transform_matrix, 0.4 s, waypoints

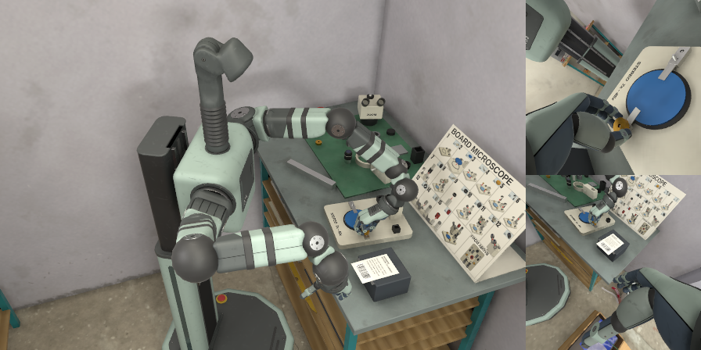R 379 -307 253, -48 5 -88, 71 60 -35, 81, tips 13 -10 103, 18 89 104, 3 90 105, -11 90 102. L 479 118 42, -1 0 -100, 96 28 -1, 16, tips 18 -25 104, 20 -55 106, 4 -52 105, -9 -36 47. Base. Camera 432 -1028 1209, -19 75 -64, 98 21 -4
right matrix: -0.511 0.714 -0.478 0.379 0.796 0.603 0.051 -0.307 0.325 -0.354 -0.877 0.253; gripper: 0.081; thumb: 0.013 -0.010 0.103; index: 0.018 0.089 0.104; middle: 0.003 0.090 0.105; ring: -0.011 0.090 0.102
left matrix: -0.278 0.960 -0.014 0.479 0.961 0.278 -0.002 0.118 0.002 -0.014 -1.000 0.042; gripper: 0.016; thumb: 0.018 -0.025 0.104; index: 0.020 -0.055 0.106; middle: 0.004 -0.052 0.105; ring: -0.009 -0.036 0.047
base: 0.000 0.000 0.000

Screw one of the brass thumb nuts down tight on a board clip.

right matrix: -0.511 0.715 -0.477 0.378 0.796 0.603 0.050 -0.307 0.324 -0.354 -0.877 0.253; middle: 0.003 0.089 0.105
left matrix: 0.147 0.989 -0.017 0.478 0.989 -0.147 0.007 0.118 0.005 -0.018 -1.000 0.042; gripper: 0.000; thumb: 0.010 -0.046 0.096; index: 0.018 -0.040 0.101; middle: 0.005 -0.044 0.101
